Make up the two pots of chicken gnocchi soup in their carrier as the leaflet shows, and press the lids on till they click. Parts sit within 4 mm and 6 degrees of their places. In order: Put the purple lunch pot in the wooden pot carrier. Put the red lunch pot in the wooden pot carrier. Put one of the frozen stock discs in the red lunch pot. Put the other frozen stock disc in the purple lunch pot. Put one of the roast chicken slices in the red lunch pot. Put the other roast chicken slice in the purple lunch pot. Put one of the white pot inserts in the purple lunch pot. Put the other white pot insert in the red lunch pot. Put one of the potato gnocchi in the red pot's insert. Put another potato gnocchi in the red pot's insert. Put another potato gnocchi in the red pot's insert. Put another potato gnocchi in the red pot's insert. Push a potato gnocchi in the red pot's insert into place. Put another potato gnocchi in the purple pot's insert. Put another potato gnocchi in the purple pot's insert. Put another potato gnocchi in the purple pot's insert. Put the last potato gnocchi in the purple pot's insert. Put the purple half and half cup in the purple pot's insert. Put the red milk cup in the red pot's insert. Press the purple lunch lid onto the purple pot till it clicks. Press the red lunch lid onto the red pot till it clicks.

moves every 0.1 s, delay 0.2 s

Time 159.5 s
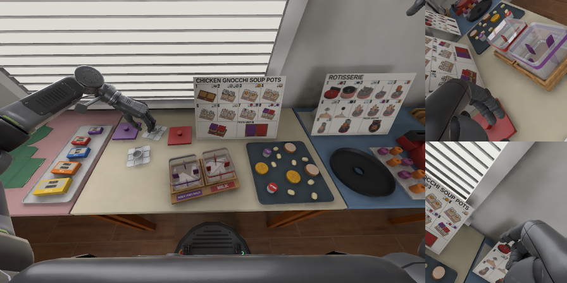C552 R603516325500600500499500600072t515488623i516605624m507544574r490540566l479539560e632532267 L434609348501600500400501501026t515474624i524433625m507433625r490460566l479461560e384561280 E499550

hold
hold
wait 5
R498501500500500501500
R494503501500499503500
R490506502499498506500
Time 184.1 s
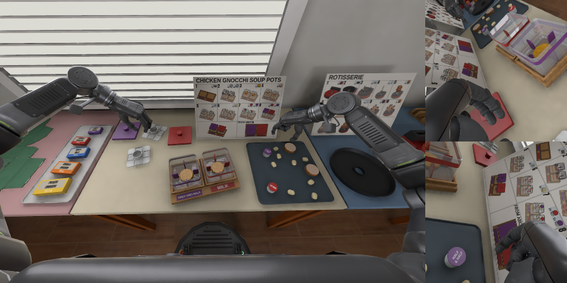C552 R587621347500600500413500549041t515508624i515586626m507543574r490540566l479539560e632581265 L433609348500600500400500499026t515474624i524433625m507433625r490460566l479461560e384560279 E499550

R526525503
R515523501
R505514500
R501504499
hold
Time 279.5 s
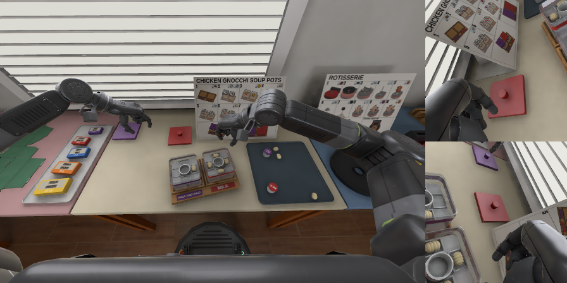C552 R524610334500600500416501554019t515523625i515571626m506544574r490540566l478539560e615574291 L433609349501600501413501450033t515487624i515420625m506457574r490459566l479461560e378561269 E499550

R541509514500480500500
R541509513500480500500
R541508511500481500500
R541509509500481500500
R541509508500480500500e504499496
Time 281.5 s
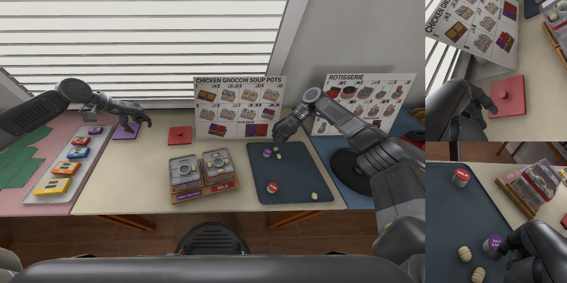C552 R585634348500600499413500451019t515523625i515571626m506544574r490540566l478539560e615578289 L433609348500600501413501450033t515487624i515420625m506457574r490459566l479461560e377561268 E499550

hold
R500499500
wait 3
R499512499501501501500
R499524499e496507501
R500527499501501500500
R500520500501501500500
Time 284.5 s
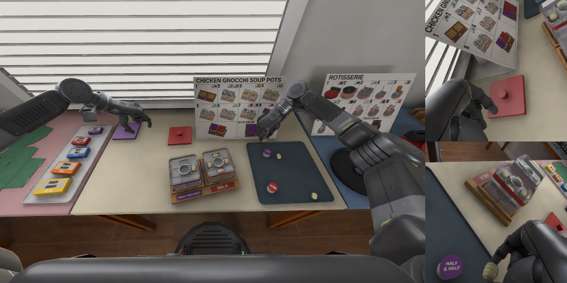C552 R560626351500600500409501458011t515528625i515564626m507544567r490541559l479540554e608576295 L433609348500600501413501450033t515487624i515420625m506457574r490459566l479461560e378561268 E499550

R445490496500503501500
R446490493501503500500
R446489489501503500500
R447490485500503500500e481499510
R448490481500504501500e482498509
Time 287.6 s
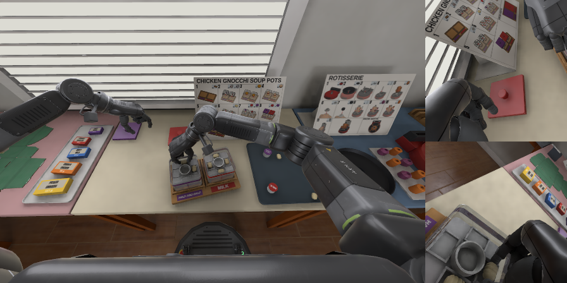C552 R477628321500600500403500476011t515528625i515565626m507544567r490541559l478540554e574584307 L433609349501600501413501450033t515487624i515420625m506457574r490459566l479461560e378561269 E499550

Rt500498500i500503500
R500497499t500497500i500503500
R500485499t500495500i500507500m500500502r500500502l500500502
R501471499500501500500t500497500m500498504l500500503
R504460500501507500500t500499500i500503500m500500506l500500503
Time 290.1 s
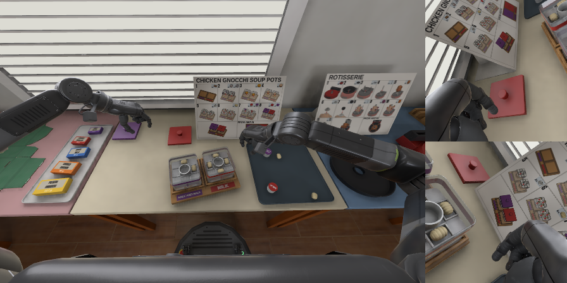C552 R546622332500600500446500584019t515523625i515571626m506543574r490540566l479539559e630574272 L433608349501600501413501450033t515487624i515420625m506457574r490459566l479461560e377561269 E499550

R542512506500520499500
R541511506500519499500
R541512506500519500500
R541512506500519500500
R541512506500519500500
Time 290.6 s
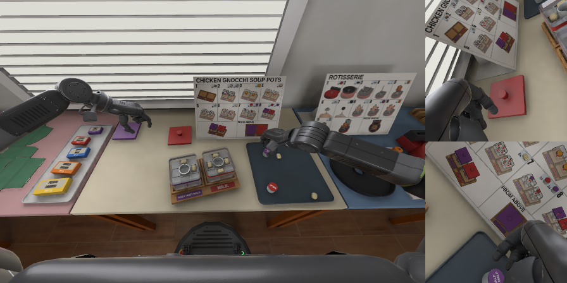C552 R567628335500600500477500597019t515523625i515571626m506543574r490540566l479539559e636572262 L433608349500600501413501450033t515487624i515420625m506457574r490459566l479461560e377561269 E499550

R535510505500516500500e505494490
R527507503501513499500
R515503502501508499500
R505501500
hold
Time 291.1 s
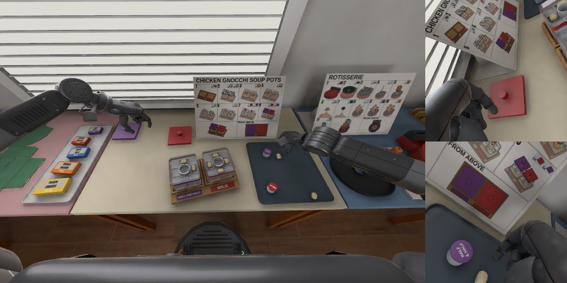C552 R585634338500600500506500600019t515523625i515571626m506543574r490540566l479539559e638571257 L433608349500600501413501450033t515487624i515420625m506457574r490459566l479461560e377561269 E499550

hold
hold
R500512499500499500500t500499500i500501500
R499525499
R499528499499499500500
R500520500
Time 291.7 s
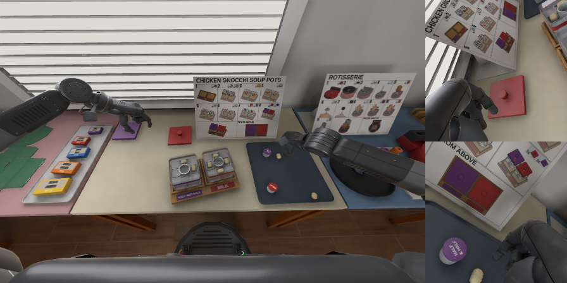C552 R585637338500600500506500600020t515522625i516571626m506543574r490540566l479539559e637572257 L433609349500600501413501450033t515487624i515420625m506457574r490459566l479461560e377561269 E499550

R500511500
hold
Ri499501500
R500500499
hold
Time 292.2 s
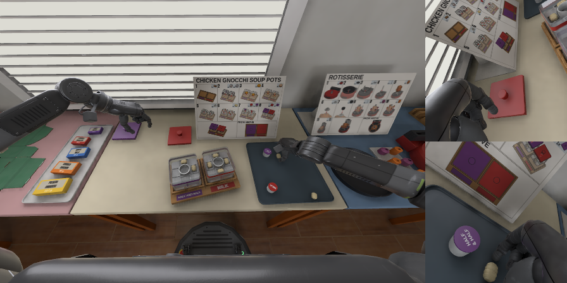C552 R585644338500600500506500600021t515522625i515572626m506543574r490540566l479539559e637575258 L433608349500600501413501450033t515487624i515420625m506457574r490459566l479461560e377561269 E499550

Rt500507500i500494500
Rt500512500i501488500
Rt500506499i500494499m500500499
Rt501507498i501491498m500500497r500500497l500500498
Rt501508498i501491498
Rm500500497r500500497l501500497
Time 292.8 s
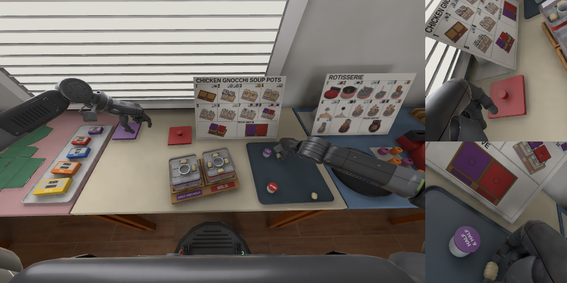C552 R585644338500600500506500600011t515529624i515566625m506544573r490540565l479539559e637575258 L433609349500600501413501450033t515487624i515420625m506457574r490459566l479461560e377561269 E499550

Rm500500497r500500497
Rm500500497l501501498
R500494499t500507498m500500497r500501498l500501498
R500482499500499500500
R497467500500498500500
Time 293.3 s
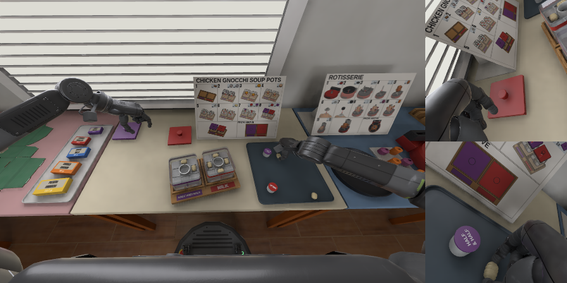C552 R585644338500600500506500600010t515529625i515565626m506544568r490540561l479540555e637575258 L433609349500600501413501450033t515487624i515420625m506457574r490459566l479461560e377561269 E499550

R491457498500497500500m500501499r500501498l500500499
R482453495500497500500
R472456492500497500500
R460463490500496500500e493498520
R453474488500496500500
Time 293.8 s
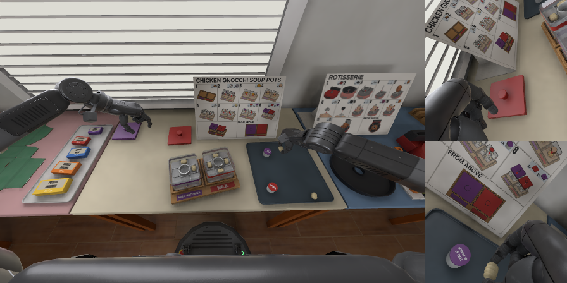C552 R578624336500600500501500600011t515529624i515565626m506545567r490542559l478540554e637570259 L433608349500600501413501450033t515487624i515420625m506457574r490459566l479461560e377561269 E499550

R449484487500497500500
R446492486499497500500
R445495486499497500500
R446497486500496500500e466516540
R445497486500496500500e462514540
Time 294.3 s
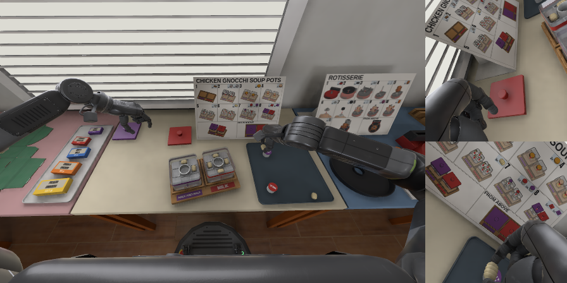C552 R552616330500600500495500600011t515529624i515565626m506545567r490542559l478540554e627576276 L433609349500600501413501450033t515487624i515420625m506457574r490459566l479461560e378561269 E499550

R445497486500496500500e456513540
R446496486500497500500e452513537
R445497485500497500500e449512534
R446496485500497501500e446509530
R446496485500496501500e445507526
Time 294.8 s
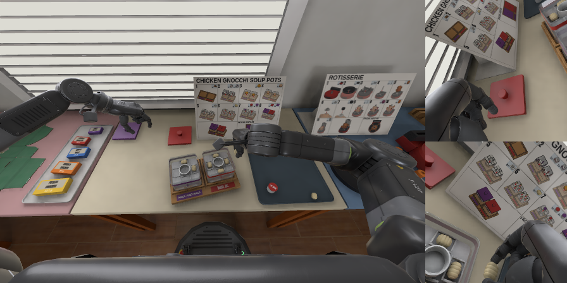C552 R524615323500600500489500599011t515529624i515565626m506545567r490542559l478540554e604583296 L433609349500600501413501450033t515487624i515420625m506457574r490459566l479461560e378561269 E499550

R447496485500496500500e444506522
R446496485500496500500e442501518
R446497485500497501500e444487518
R447497485500497501500e447472518
R449499486500496500500e449466515
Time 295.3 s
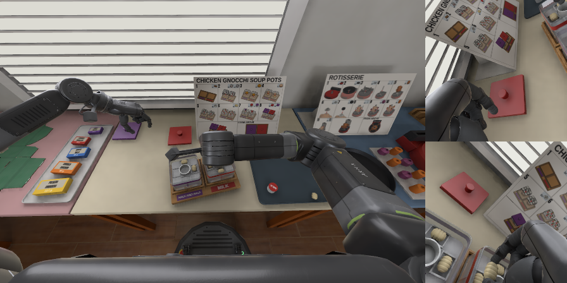C552 R495614316500600500483500598011t515529624i515565626m506545567r490542559l478540554e575583307 L433609349501600501413501450033t515487624i515420625m506457574r490459566l479461560e378561269 E499550

R450501487500496500500e449477508
R458505488e456494500
R471509491500498501500e471504496
R484509494
R494505497
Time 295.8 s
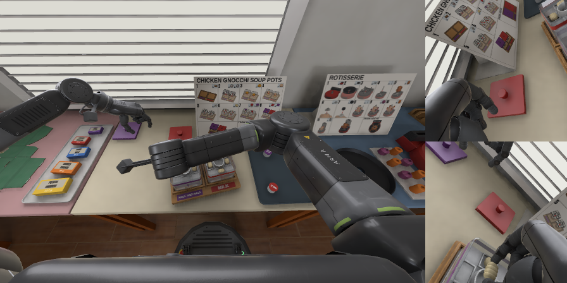C552 R472616310501600499478501598011t515529624i515565626m506545567r490542559l478540554e553575311 L433609349501600501414501450033t515487624i515420625m506457574r490459566l479461560e379561269 E499550

hold
hold
hold
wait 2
R502499499
hold
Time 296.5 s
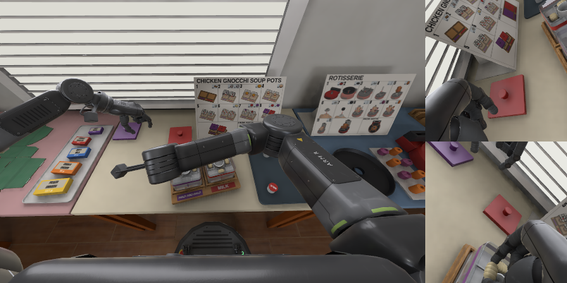C552 R470617309500600500477500597011t515529624i515565626m506545567r490542559l478540554e552576310 L433609349501600501413501450033t515487624i515420625m506457574r490459566l479461560e378561269 E499550

hold
hold
R501512499501501500500
R501524500501502500500
R501525499
R501519500
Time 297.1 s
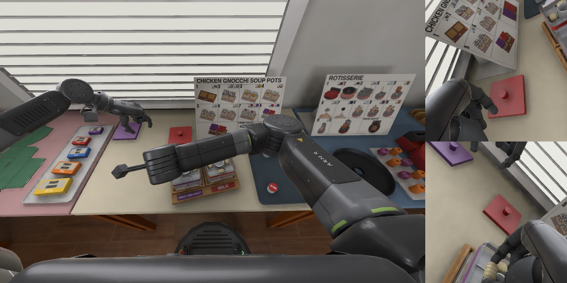C552 R471621309500600500478500598011t515529624i515565626m506545567r490542559l478540554e552578309 L433609349501600501413501450033t515487624i515420625m506457574r490459566l479461560e378561269 E499550

R501510500
hold
Rt502507499
hold
hold
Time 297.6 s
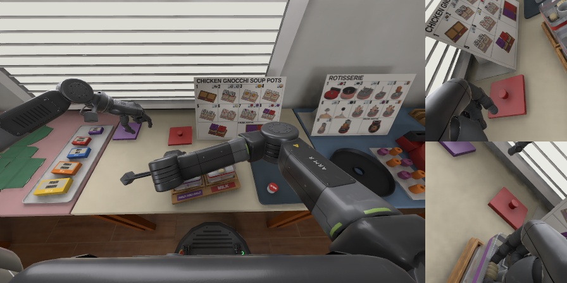C552 R470628310500600500479500598011t515529624i515565626m506545567r490542559l478540554e552581309 L433609349501600501413501450033t515487624i515420625m506457574r490459566l479461560e378561269 E499550

Rt500504499i500496499
R501499499500501500500t499500500i500499500
Rt500499500i500501500
Rt500498500i500502500
R501499499t500498500i500502500
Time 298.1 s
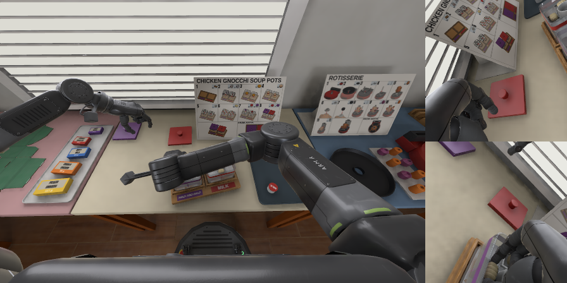C552 R471628310500600500480500598012t515528625i515566626m506545567r490542559l478540554e552581308 L433609349501600501413501450033t515487624i515420625m506457574r490459566l479461560e378561269 E499550

R501497499t500497500i500503500
R501485499t500496500i500505500m500500502r500500502l500500502
R502471499500498500500i500503499m500501503r500498503l500500503e498483506
R504462498500492500500m500501504r500498504l500500503
R508460498500486500500m500500502r500498503
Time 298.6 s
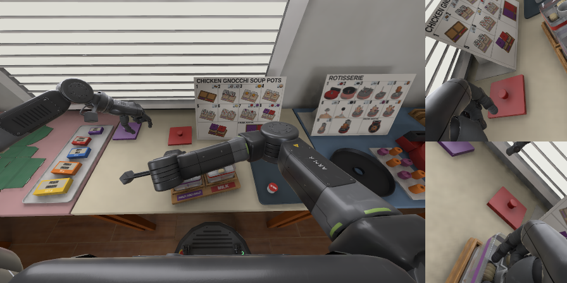C552 R471624310500600500480500598018t515524625i515571626m506545568r490541560l478540555e552578310 L433609349501600501413501450033t515487624i515420625m506457574r490459566l479461560e378562269 E499550

R517463497500482500500m500500502r500500502l500500502
R527470496500481500500m500500502r500500502
R535480495500481500500
R539489494500481500500r500500502e555491498
R541497494500481500500m500499501r500501502l501499502
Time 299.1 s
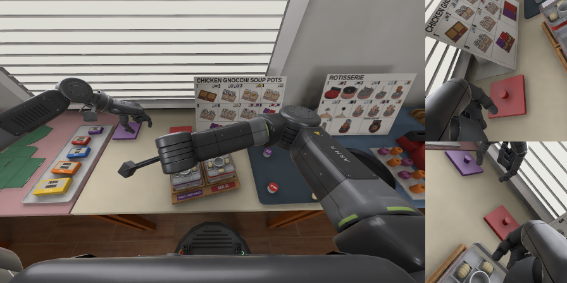C552 R479606308500600501454500589020t515523625i515571625m506545571r490540564l478540558e568569312 L433609348501600501413501450033t515487624i515420625m506457574r490459566l479461560e378561269 E499550

R542502494500481500500
R542506494499480500500m500499501l500499501
R542507494499480500500m500500501
R541507494500481500500m500500501
R541508494500481500500m500500501l501500500
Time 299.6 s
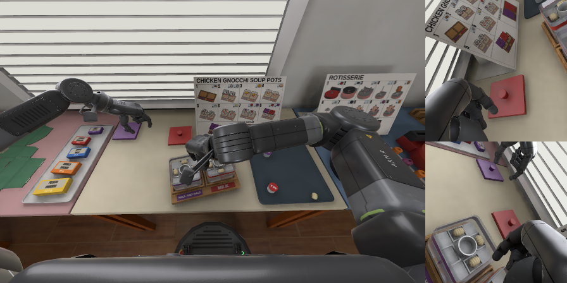C552 R499607306500600500426500567019t515523625i515571625m506544573r490540566l479539560e598569304 L433609348501600501413501450033t515487624i515420625m506457574r490459566l479461560e378561269 E499550

R541508494500481500500
R542508494500480500500
R542508494500480500500
R542508494499480499500
R541508494499481499500e530488463
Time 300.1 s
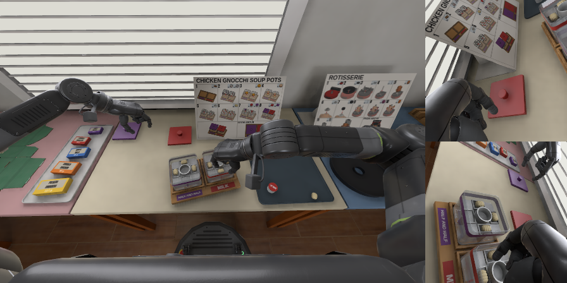C552 R520611303500600501408499538019t515523625i515571625m506544574r490540566l479539560e623567285 L433609349501600501413501450033t515487624i515420625m506457574r490459566l479461560e378561269 E499550

R540508495500481500500
R541507495501481500500
R541508494500480500500
R541508494500480500500
R541508495500480500500
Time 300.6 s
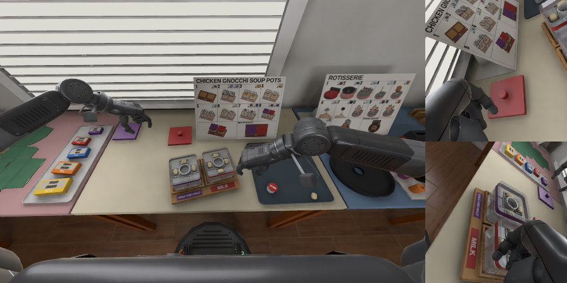C552 R541615300500600501400500505019t515523625i515571625m506544574r490540566l479539560e636563266 L433609349501600501413501450033t515487624i515420625m506457574r490459566l479461560e378561269 E499550

R541508495500480499500
R541508495500480499500
R540508494500480499500
R540507494500480499500
R541508495500480499500
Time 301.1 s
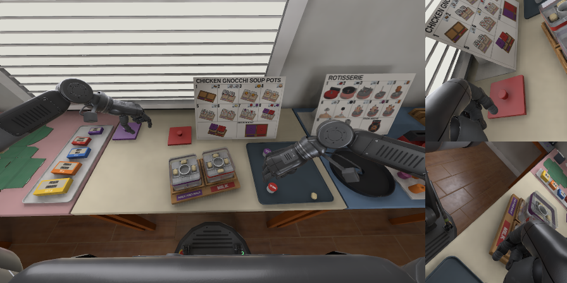C552 R562620297499600501404500471019t515523625i515571625m506544574r490540566l479539560e640561255 L433609349500600501413501450033t515487624i515420625m506457574r490459566l479461560e377561269 E499550

R541508495500480499500
R541508495499480499500
R540508495499480499500
R540509495500480499500
R540510495500481499500
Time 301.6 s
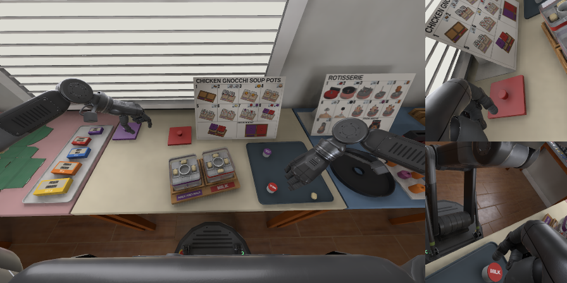C552 R583624295499600500421500439019t515523625i515571625m506544574r490540566l479539560e641560250 L433609349500600501413501450033t515487624i515420625m506457574r490459566l479461560e377561269 E499550

R540512495500481499500
R537514495500481499500
R530516496500483499500
R521516497500486499500
R511510499500492499500
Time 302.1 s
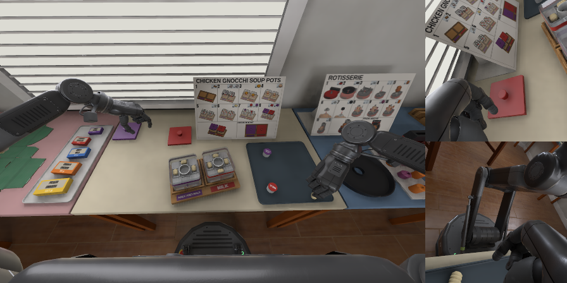C552 R603630292499600500445500416019t515523625i515571625m506544574r490540566l479539560e642561248 L433609349500600501413501450033t515487624i515420625m506457574r490459566l479461560e377561269 E499550

hold
hold
hold
hold
R499500500
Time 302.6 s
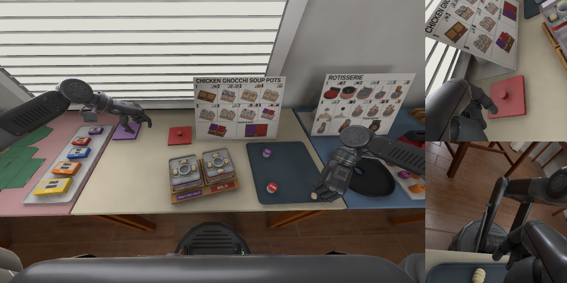C552 R607634291500600500454500411019t515523625i515571625m506544574r490540566l479539560e641561249 L433609349500600501413501450033t515487624i515420625m506457574r490459566l479461560e377561269 E499550

R498500501
hold
hold
hold
R500510499500499500500t500498499i499501500
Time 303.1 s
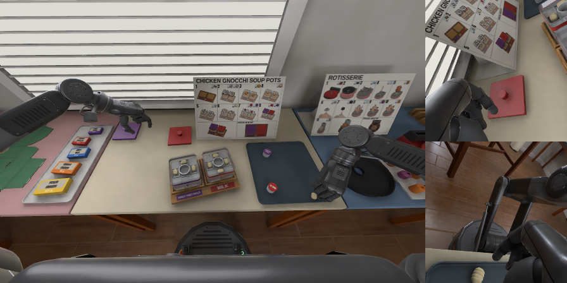C552 R607634292500600500454500411019t515523625i515571625m506544574r490540566l479539560e641561249 L433609349500600501413501450033t515487624i515420625m506457574r490459566l479461560e377561269 E499550

R500521499e499502505
R500523499i500501500
R500516500t500499500
R501509502
R502503504
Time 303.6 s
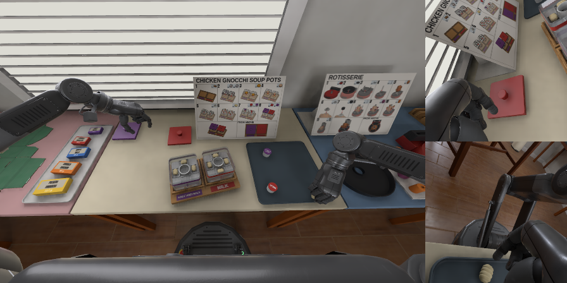C552 R607642292500600500454500411022t514521624i515572625m506544574r490540566l479539560e641563252 L433609349500600501413501450033t515487624i515420625m506457574r490459566l479461560e377561269 E499550

R503500507
R503500507i500498500
R502500505i500497500
Ri500496500
R500501500
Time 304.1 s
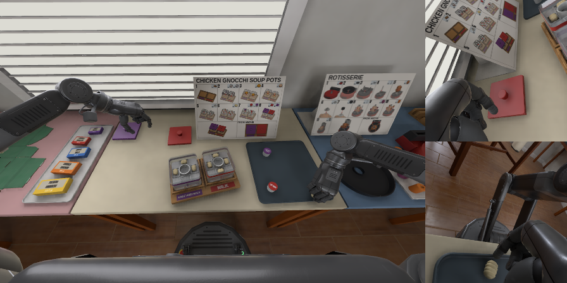C552 R608643294500600500454500411024t514521624i515575626m506544574r490540566l479539560e640564254 L433609349500600501413501450033t515487624i515420625m506457574r490459566l479461560e377561269 E499550

R499502498i500495500
R499504499501500500500
R500505500i500496499
hold
Ri500497500
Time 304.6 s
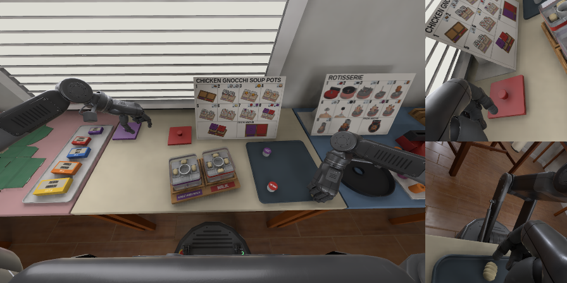C552 R608643294500600499455499411022t514521624i515572625m506544574r490540566l479539560e640564254 L433609349500600501413501450033t515487624i515420625m506457574r490459566l479461560e378561269 E499550

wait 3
Rt500505500i500494500
Rt501510500i501489500
Rt501511500
Rt500501500i500496499
Rt500504499i501490498m500500498r500500497l500500498
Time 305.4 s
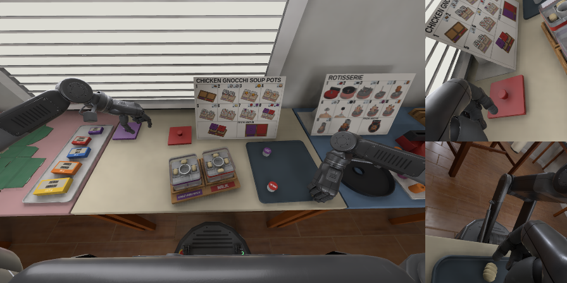C552 R608643293499600499455499411015t515527624i515570626m506544574r490540566l479539560e640564254 L433609349501600501413501450033t515487624i515420625m506457574r490459566l479461560e378561269 E499550

Rt500503499i501490498m500500497l500500497
Rt500505499i501489498m500500497r500500497
R501503503m500500497r500500497l500500497
R501493503502501499500m500500497r500500497
R498481502502502500500m500500497l500501498
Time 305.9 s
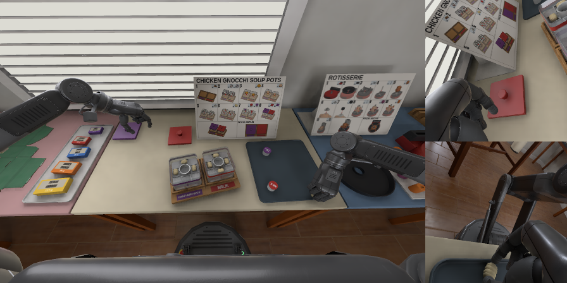C552 R608643293499600499455499411008t515532623i515566625m506544571r490540563l479539557e640564254 L433609349501600501413501450033t515487624i515420625m506457574r490459566l479461560e378561269 E499550

R486468501501505500500m500500497r499501498l500501498
R472463501500508500500
R458468502500510500500t500498501i500503501m500500507r500500506l500499505
R450476503500511500500r500499506
R445484504500511500500t500502500i500499500m500500504r500500503l501499503
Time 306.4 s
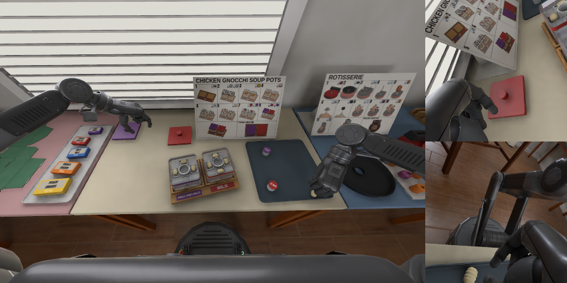C552 R600631294500600501447500415003t515534623i516559624m507544567r490541560l478540554e641561252 L433608349500600501413501450033t515487624i515420625m506457574r490459566l479461560e377561269 E499550

R445488504500511501500t500499501i499501501m500500502r500500502l501500502e493503521
R444491503500510501500t500503500i500498500m499500500r500501500l501500500e491503525
R444491503500510501500t500500501i500501501m500500501r500500501l500500501
R443491503500511501500t500503499i500498499
R444491503500511501500t500505499i500495499m500500498r500500498l500501498
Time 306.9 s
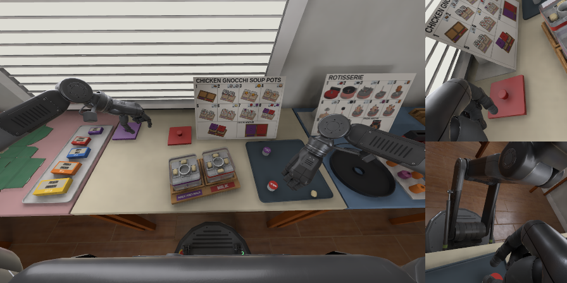C552 R572624296500600501432501426004t515533624i516561625m506544574r490541566l479539559e637563264 L433609349500600501413501450033t515487624i515420625m506457574r490459566l479461560e377561269 E499550

R444492503500510500500t500499500i499500500m500500501r500500501l500500501
R444492503500510501500i500501501r500500501l500500501e478505534
R444491504500511501500e475503535
R444491504501511501500e472502535
R444492503501511501500
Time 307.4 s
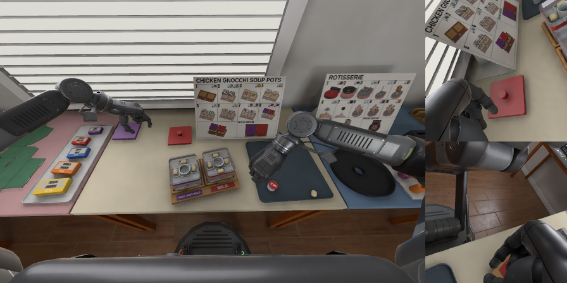C552 R543620298500600500420500440003t515534624i516560625m506544574r490540566l478539560e626567281 L433609349500600501413501450033t515487624i515420625m506457574r490459566l479461560e378561269 E499550

R445491503501511501500
R444491503500511501500
R444491503500510501500
R444492503500510500500e455495530
R445493504501511500500e454493527
